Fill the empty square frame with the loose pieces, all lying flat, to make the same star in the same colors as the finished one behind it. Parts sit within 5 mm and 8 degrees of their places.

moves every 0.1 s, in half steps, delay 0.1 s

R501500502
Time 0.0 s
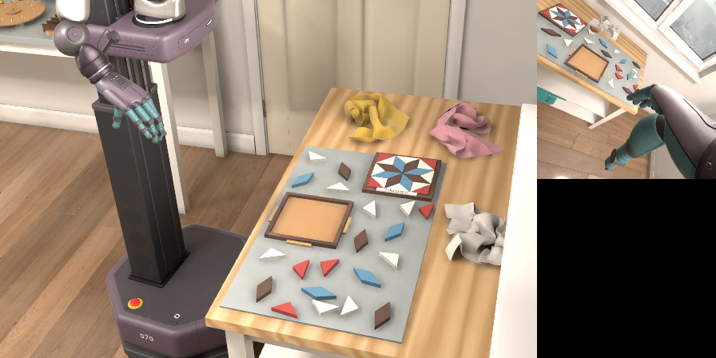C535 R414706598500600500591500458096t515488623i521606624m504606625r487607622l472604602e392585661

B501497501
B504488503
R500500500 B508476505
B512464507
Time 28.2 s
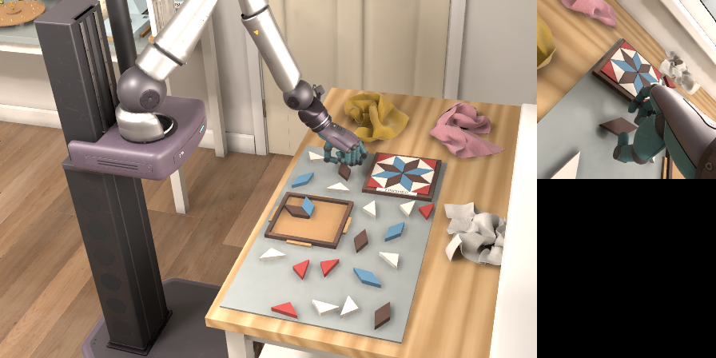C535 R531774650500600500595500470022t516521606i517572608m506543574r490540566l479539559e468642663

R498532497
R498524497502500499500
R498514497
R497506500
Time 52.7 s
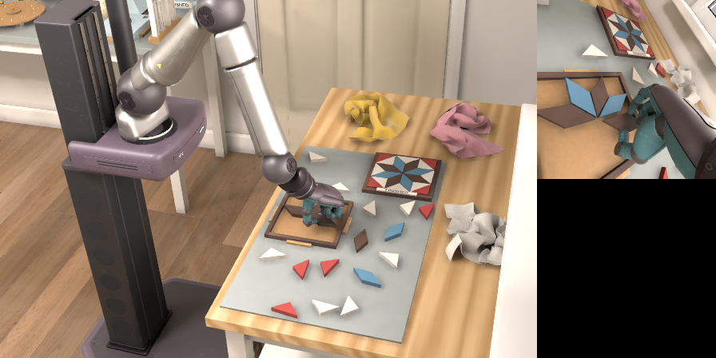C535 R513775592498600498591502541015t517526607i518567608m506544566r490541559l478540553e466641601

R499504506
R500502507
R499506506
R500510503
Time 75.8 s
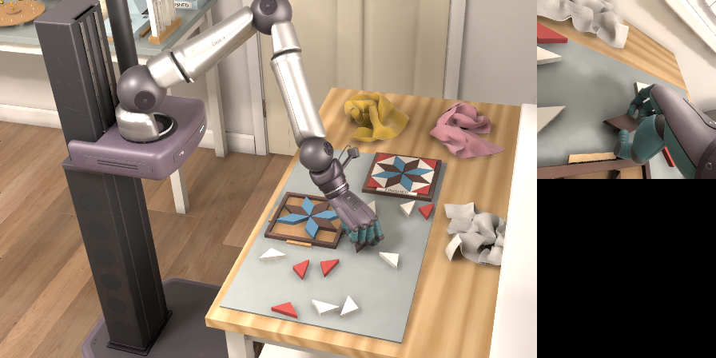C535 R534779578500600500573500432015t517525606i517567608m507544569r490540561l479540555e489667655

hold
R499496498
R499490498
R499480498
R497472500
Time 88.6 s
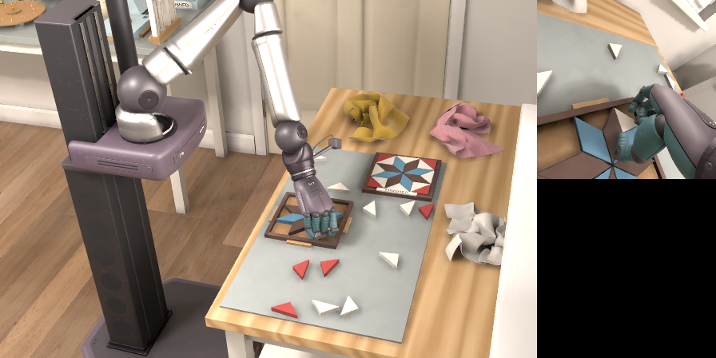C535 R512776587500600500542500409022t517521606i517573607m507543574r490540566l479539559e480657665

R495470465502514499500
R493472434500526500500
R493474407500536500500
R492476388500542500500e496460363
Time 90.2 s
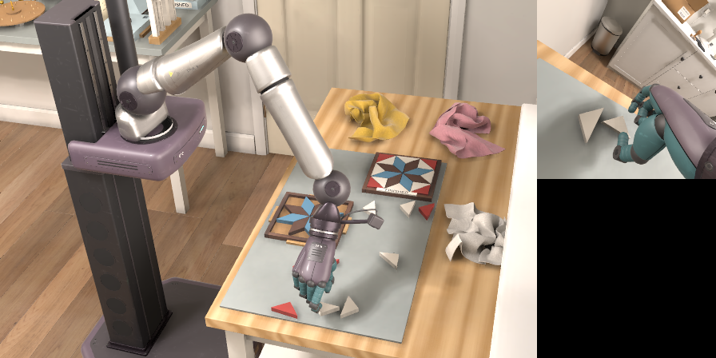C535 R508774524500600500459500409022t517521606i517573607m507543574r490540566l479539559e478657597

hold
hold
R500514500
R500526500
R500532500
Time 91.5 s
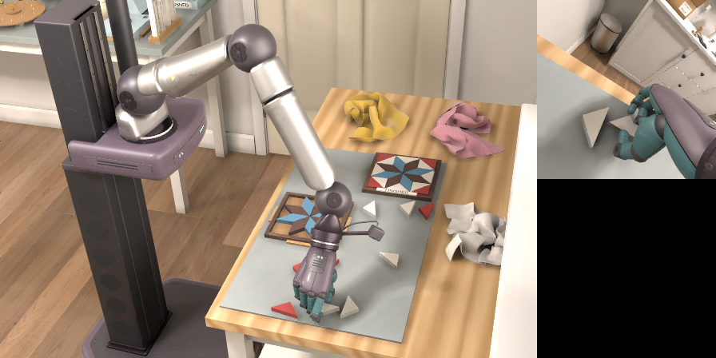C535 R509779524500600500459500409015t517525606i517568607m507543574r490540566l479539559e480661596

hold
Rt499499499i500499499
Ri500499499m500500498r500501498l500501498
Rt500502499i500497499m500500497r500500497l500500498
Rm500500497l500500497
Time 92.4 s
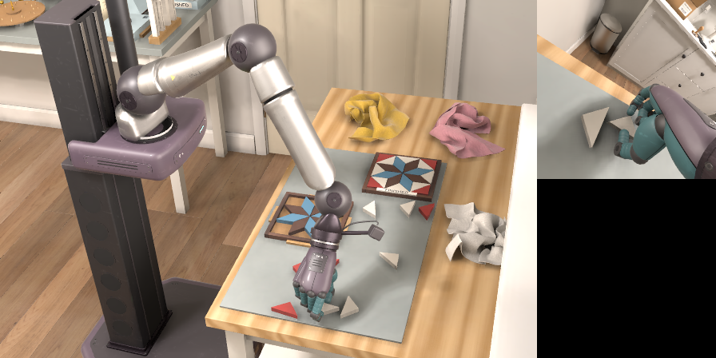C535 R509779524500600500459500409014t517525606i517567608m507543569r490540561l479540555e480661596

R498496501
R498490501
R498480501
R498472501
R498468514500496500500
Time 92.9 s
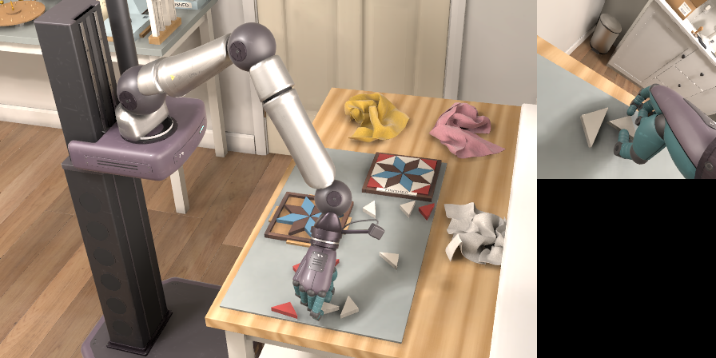C535 R508777524500600500459500409014t517526606i517567608m507543568r490541561l479540555e479659596

R495470538500490500500
R494472571500480500500e496454557
R488476601500472500500
R485480621500468500500
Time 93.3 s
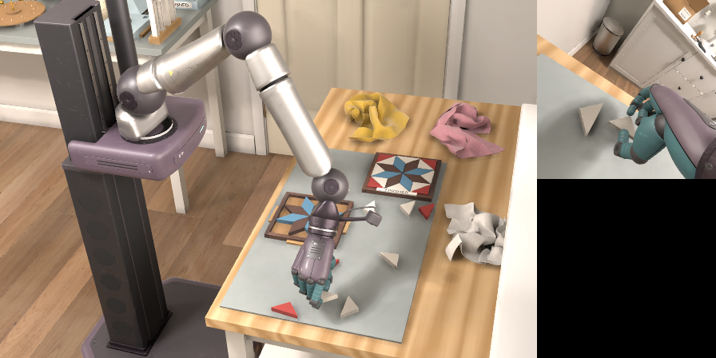C535 R508772532500600500465500406014t517526606i517567608m507543568r490541561l479540555e477652604

R485482631500466500500
R484486634500464500500e493454605
R485490635500464500500e494464612
R484494634500464500500e493472615
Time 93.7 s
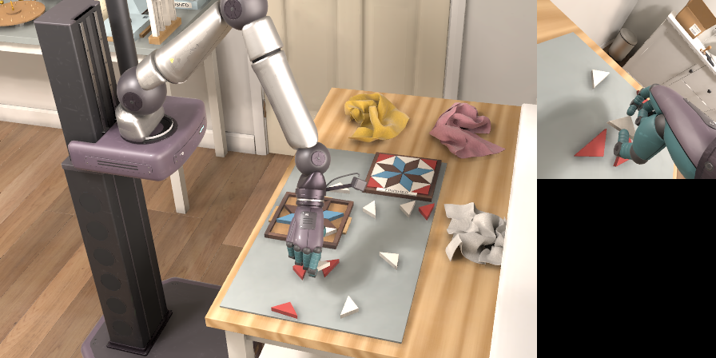C535 R505770554500600500485500401014t517526606i517567608m507543568r490541561l479540555e476643622

R484496634500464500500e489478616
R484498634500464500500e485486621
R484500634501464502500e482494628
R486504632501464502500e477502634
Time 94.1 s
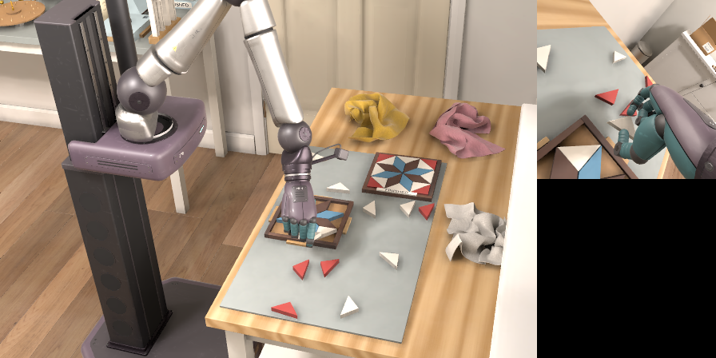C535 R503769577500600499507499400014t517526606i517567608m507543568r490541561l479540555e473641643

R485506631500464500500e471512640
R485510631502464499500e463524649
R483514632502464499500
R485518618500466500500
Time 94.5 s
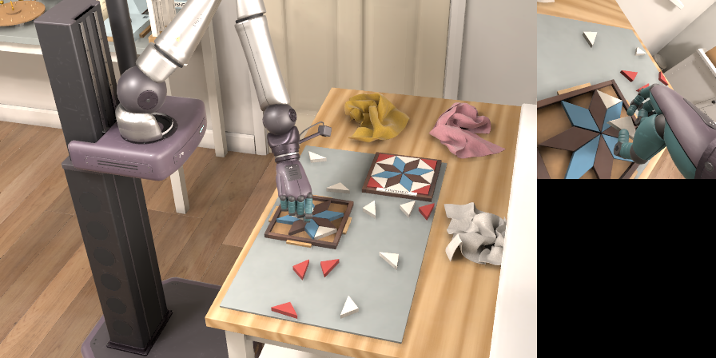C535 R500770599500600500528500404014t517526606i517567608m507543568r490541561l479540555e467644668

R488518597500472500500
R492514565500480500500
R494508533
hold
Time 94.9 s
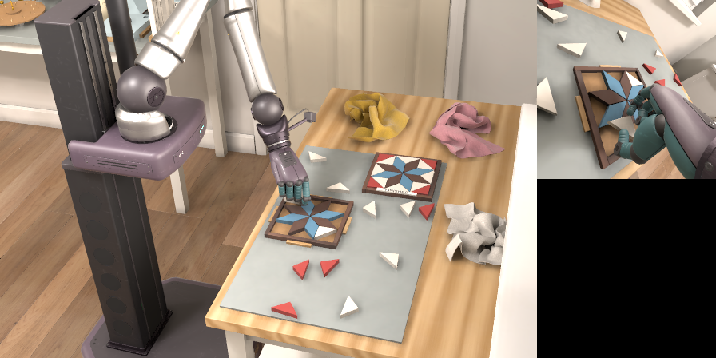C535 R499773615500600499542499409014t517526606i517567608m507543568r490541561l479540555e460652687

hold
hold
R494512499502496499500
R497516500502492499500e477604592
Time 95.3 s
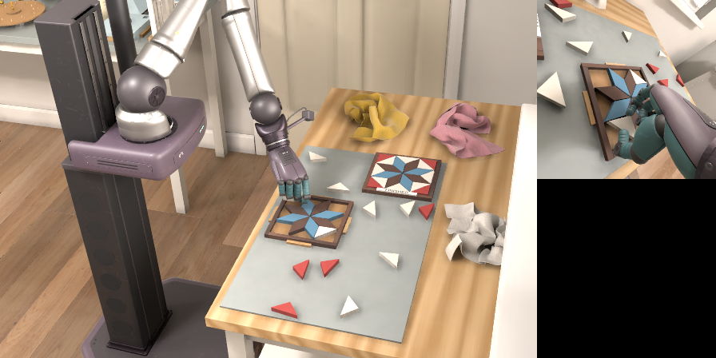C535 R499774616500600500543500410014t517526606i517567608m507543568r490541561l479540555e459654689

R499514498500490497500e476604588
R503506498e486564549
R503502490e500530517
R504500488e506516505
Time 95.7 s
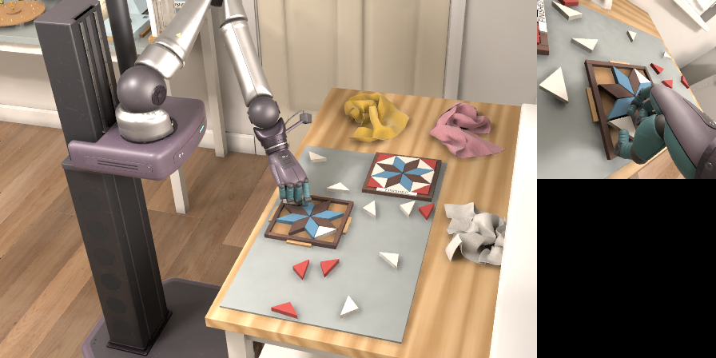C535 R499776616501600500547500412014t517526606i517567608m507543568r490541561l479540555e456668700

R501502492e506510501
R499502496e502508503
R499504498e501508504
R499504498t500501500i500497499e501508504
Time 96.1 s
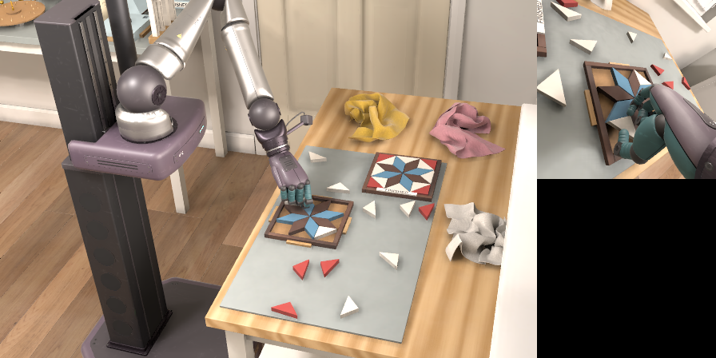C535 R499776615501600500547500412014t517526606i517567608m507543568r490541561l479540555e457670701

Rt500501500i500499500e501506502
Rt500499500i500501500
Rt500497500i500504500
Rt499494501i499505500
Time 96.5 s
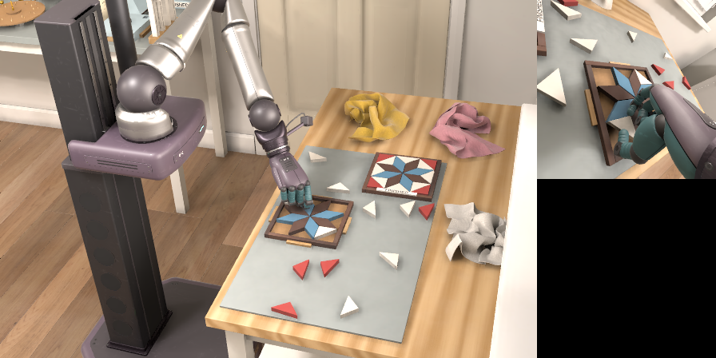C535 R499777615501600500547499412015t517525607i517567608m507543568r490541561l479540555e457671701

Rt499497500
hold
Ri500502500
hold
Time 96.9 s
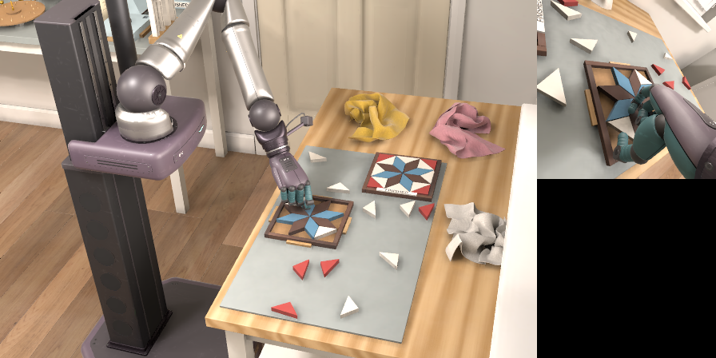C535 R499777615501600500547499412021t516521607i517572608m507543568r490541561l479540555e457671701

hold
hold
R497490500500500503500
R502480499
R521472495500494503500m500500502r500500501l500500501
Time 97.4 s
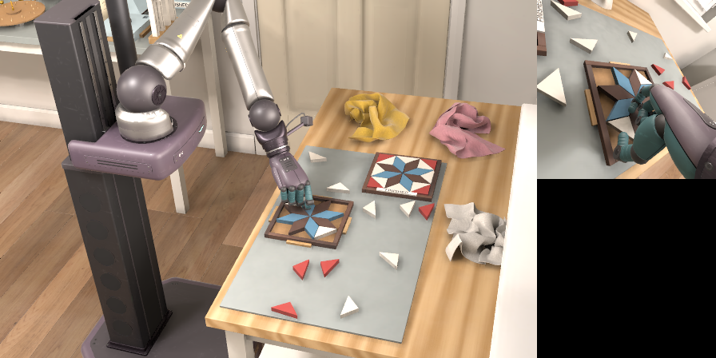C535 R499776615501600500547500412022t516521607i517572608m507543568r490541561l479540555e458667699

R547470491500486500500m500500504r500500502l500500502
R580472488500476500500m500500504
R603476483500468500500m500500503r500500502l500500502
R619480482500464500500m500500502r499500502
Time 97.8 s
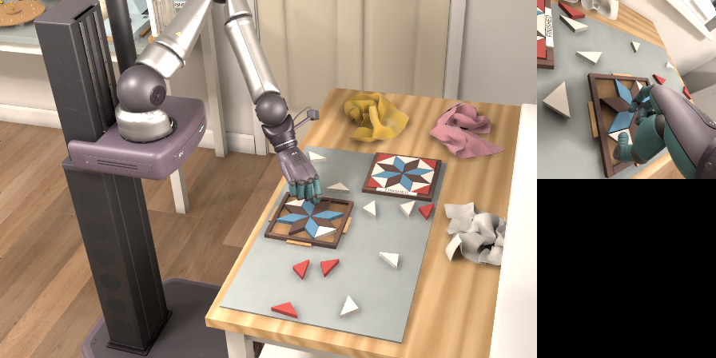C535 R508771614500600500555500417022t516521607i517573608m507543572r491541563l478540557e462663694

R624484481500464500500e550534474
R625488483500464497500r500500502l500500501
R624494481500464497500
R624498481500464497500r500499501
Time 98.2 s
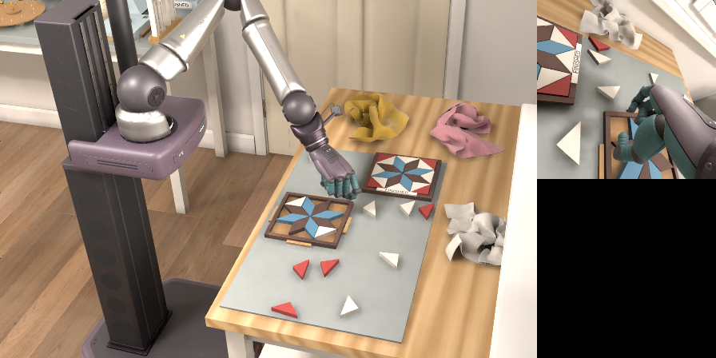C535 R530769611500600500572500430021t516521607i517573608m507543574r490541565l478540558e471668688

R624504481500464500500l501499501
R625510483500464500500e560544443
R621516484502464499500e558548440
R603518486500470497500
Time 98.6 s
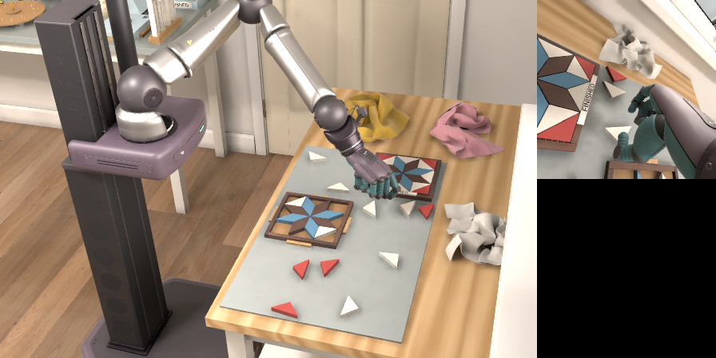C535 R551770608499600500585501447021t516521607i517573608m507543574r490540566l479539559e481675679

R577518487500476497500
R544512493
hold
hold
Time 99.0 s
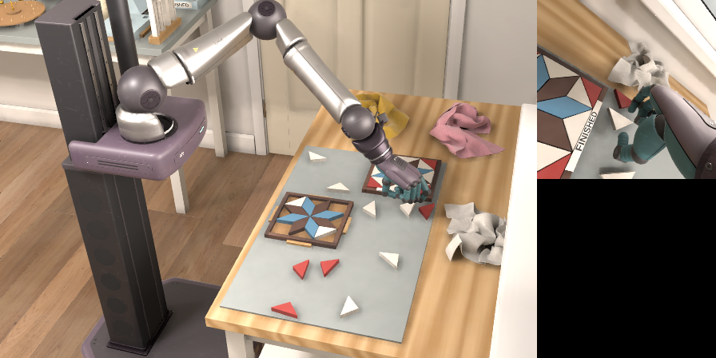C535 R564773606499600500591500458021t516521607i517573608m507543574r490540566l479539559e486679673

hold
hold
R497514500500498500500t500501500i500499500
R498528501t500503499i500497499m500500499r500500499l500500499
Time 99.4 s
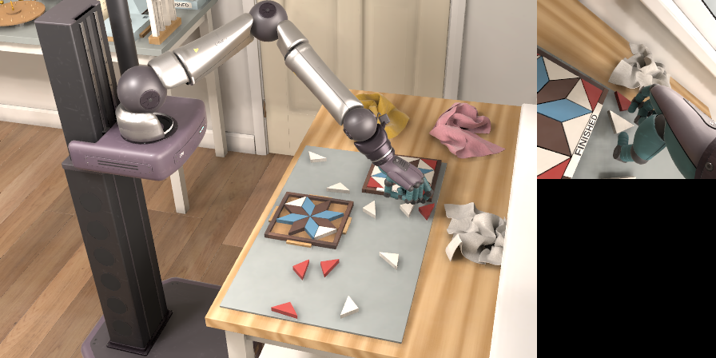C535 R564774606500600500591500459021t516522607i517572608m507543574r490540566l479539559e486680672

R497532500t501501500i500499500m500500501r500500501l500500501
R499526498t500502499i500498499m500500499r500500499l500500499
R498514497t500499500i500500501m500500501r500500501l500500501
Rt500501500i500498500m500500499r500500499l500500499
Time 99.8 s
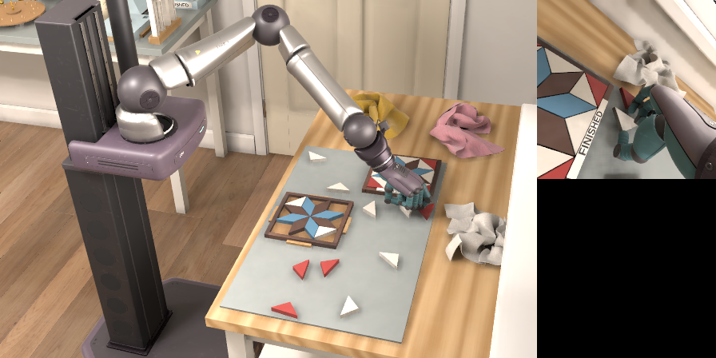C535 R565779606500600500591500460018t517524606i517570607m507543574r490540566l479539559e488682671

Rt500501500i500498500m500500497r500501498l500500498
Rt500501500i500500501m500500501r500501500l501500500
Rt501504500i501496500r500500501
Rt501504500
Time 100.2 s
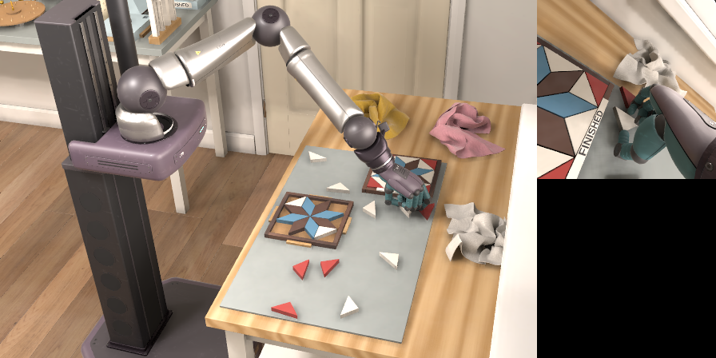C535 R565779606500600500591500460016t517525606i517568608m507543574r490540566l479539559e488682671

Rt501504500i501496500l500500501
Rt500500499i500499500m500500499
Rt500501499i500498499m500500497r500500498l500500498
Rt500502499i500497499r500500497
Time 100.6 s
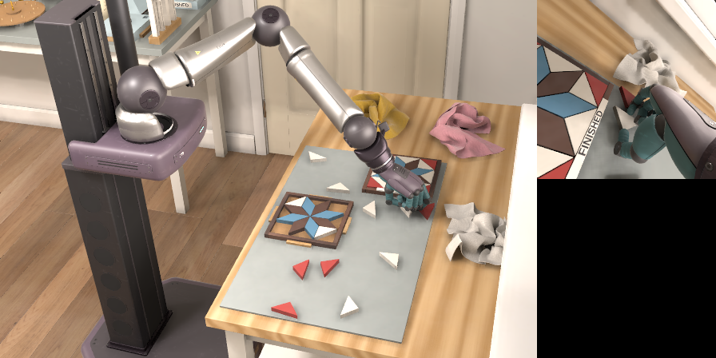C535 R565779606500600500591500460014t517526606i518567608m507543573r490540566l479539559e488682671

Rm500500497r500500497l500500497
R497500500m500500497r500500497
Rr500501498l500501498
Rm500500498r500501498
hold
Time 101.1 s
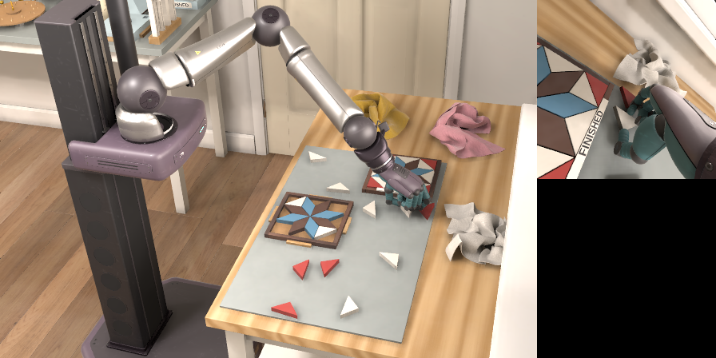C535 R565779606500600500591500460014t517526606i517567608m507543569r490541562l478540556e488682671

R497496500
R497490500
R497480500e496494505
R499472498e495490506
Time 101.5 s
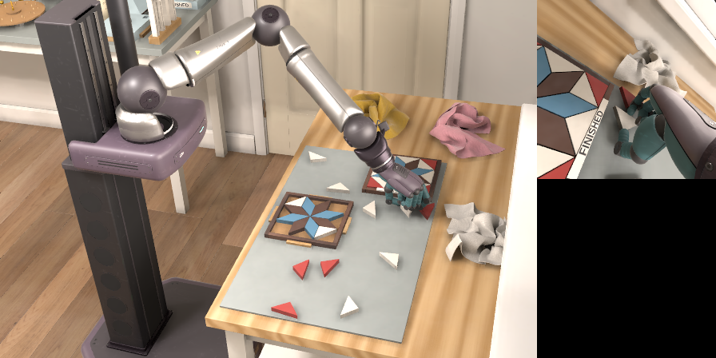C535 R565778606500600500591500460014t517526606i517567608m507543569r490541561l478540555e487682672

R487466495e492480506
R463464489500498500500e487470509
R434466483e483462510
R405468476500494500500e479458512
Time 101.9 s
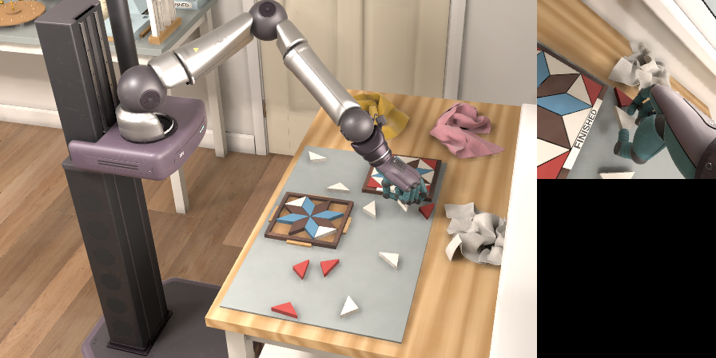C535 R560772605500600500592500460014t517526606i517567608m507543569r490541561l478540555e485677673

R383476470500494500500e480464514
R374484467500494500500e483474514
R370496469502494499500e491492511
R371508466500494500500
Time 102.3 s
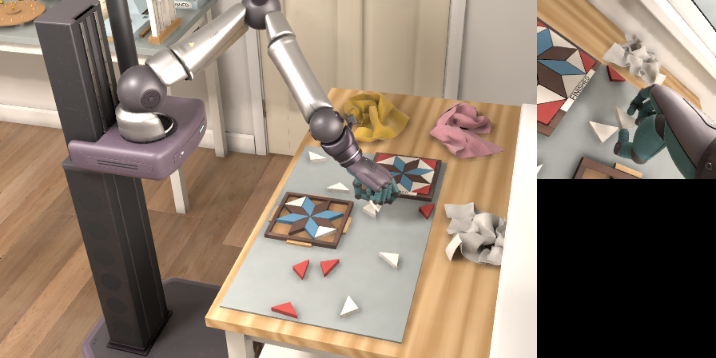C535 R540769600500600500593500463014t517526606i517567608m507543569r490541561l478540555e482672676

R383516470500494500500
R407524475500494500500
R437520483
R466514490
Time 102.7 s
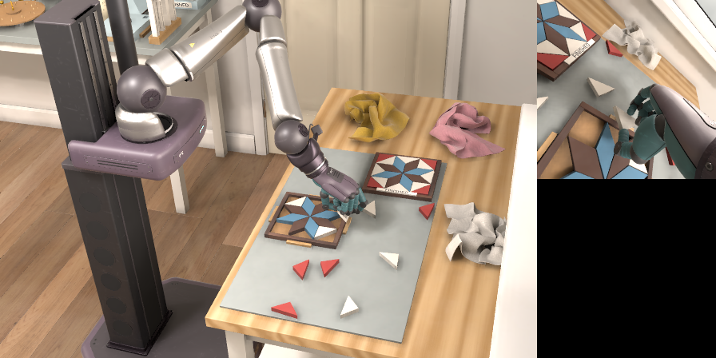C535 R523773595501600500594499466014t517526606i517567608m507543569r490541561l478540555e483676675

hold
R494500499501500502500
hold
hold
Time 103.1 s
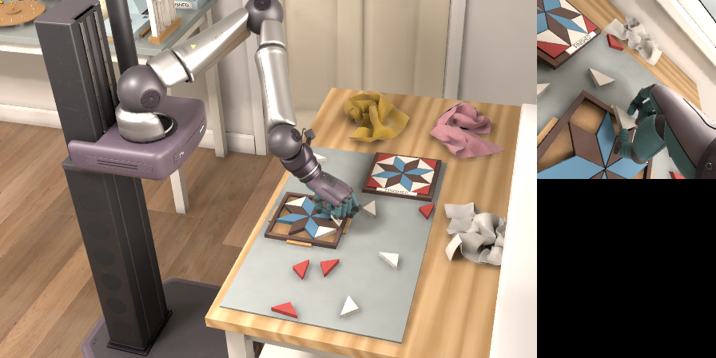C535 R521773595500600500594500467014t517526606i517567608m507543569r490541561l478540555e484676675

hold
R499506498500498500500
R497512500499494498500
R496514501
R494510502
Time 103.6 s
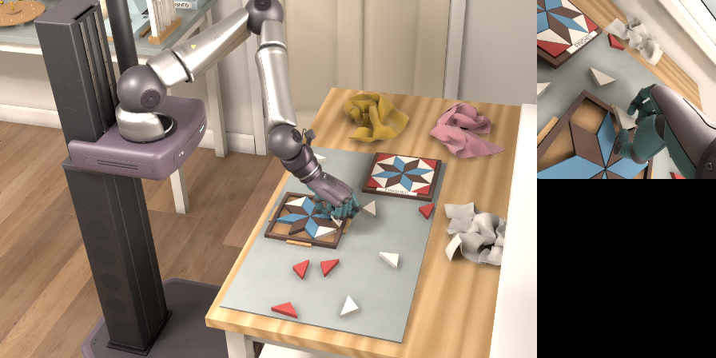C535 R521775595500600500595500468014t517526606i517567608m507543569r490541561l478540555e485678675

R491504501502500499500
R490502502
R490502502
R493504500
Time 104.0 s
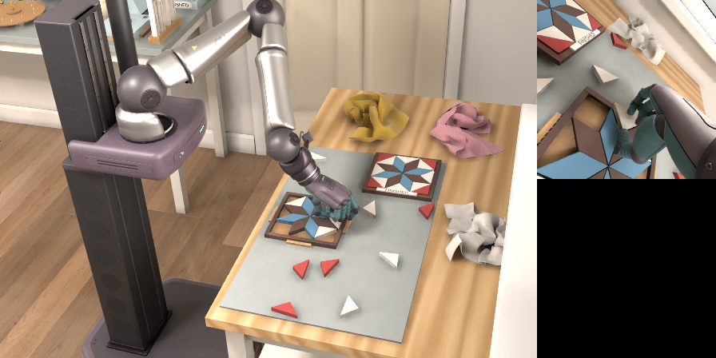C535 R520776595501600500595499469014t517526606i517567608m507543569r490541561l478540555e485678675

R496506501
R499506498t499501499
R499504498t500501500i500499500
Rt500499500i500501500
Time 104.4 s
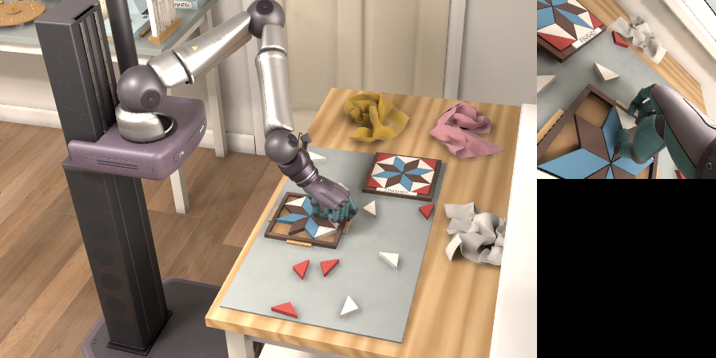C535 R520777596501600500595499469014t517526606i517567608m507543569r490541561l478540555e485679675

Rt500496500i500503500
Rt499494501i499505500
Rt499496500
Rt500498500
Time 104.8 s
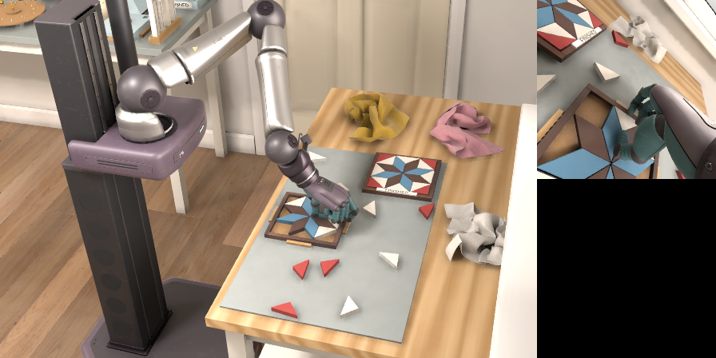C535 R520777596501600500595499469020t517522607i517571608m507543569r490541561l478540555e485679675

Rt500499500
hold
hold
hold
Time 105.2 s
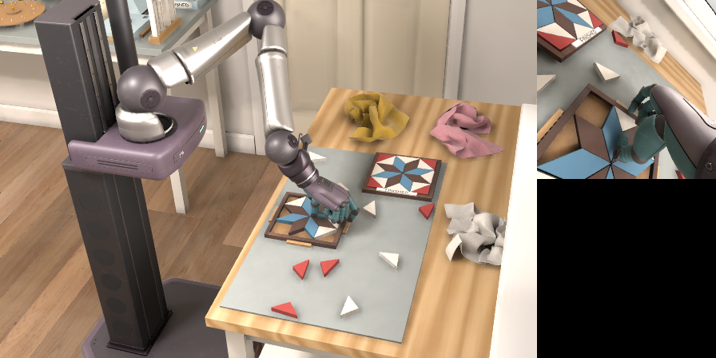C535 R520777596501600500595499469022t517521606i517572608m507543569r490541561l478540555e485679675

R497488500
R500478500
R512468506498494501500m500500501r500500501l500500501
R528464515498490501500t500501500m500500503r500500502l500500502
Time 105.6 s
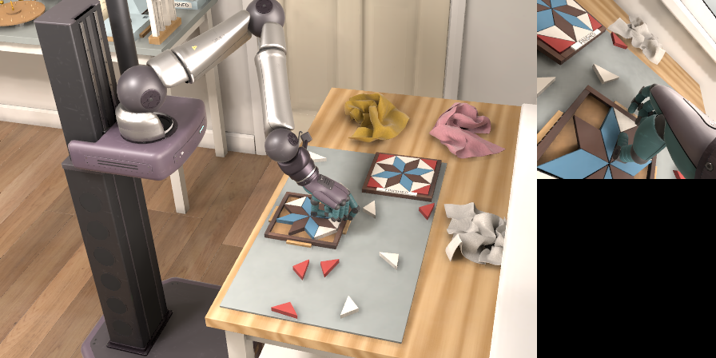C535 R520774596501600500595500469022t517521607i517572608m507543569r490541561l478540555e484677675

R553466526500482500500m500500504r500499503
R571472535500480500500m500500504r500499503l500500502
R583488542500476500500r500500502e496498505
R586504542500476500500r500500502e504516502
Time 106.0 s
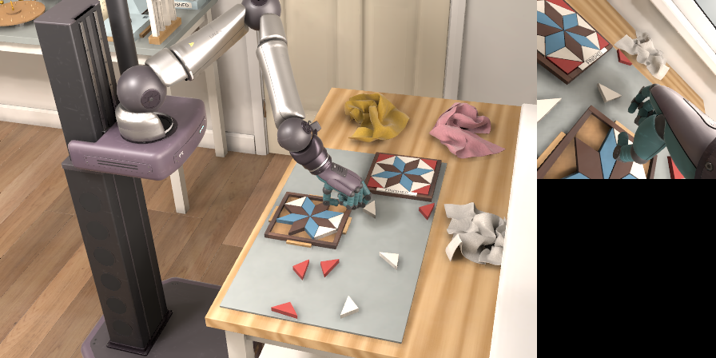C535 R531770601500600500598500480021t517521607i517572608m507543573r490540565l478540558e482673676

R571520535500478500500l501500501
R550526526502484499500m500500501
R526520513
Rl500499501
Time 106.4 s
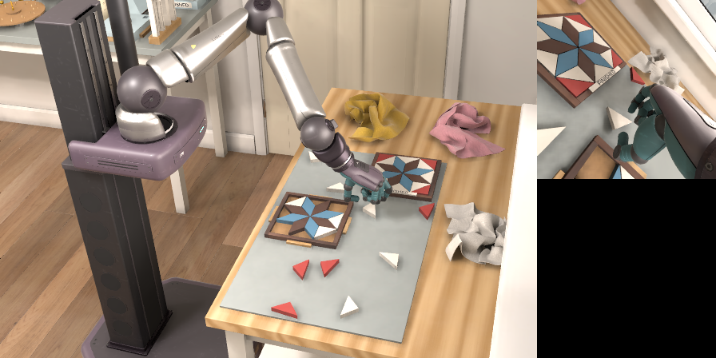C535 R542773607500600500600500491021t517522607i517572608m507543574r490540566l479540559e484677675

hold
hold
R499512498499498506500i500499500
R500526500500498510500t500503499i500497499m500500498r500500499l500500499
R500532500500500510500t500501500i500499500m500501500r499500500l501500500
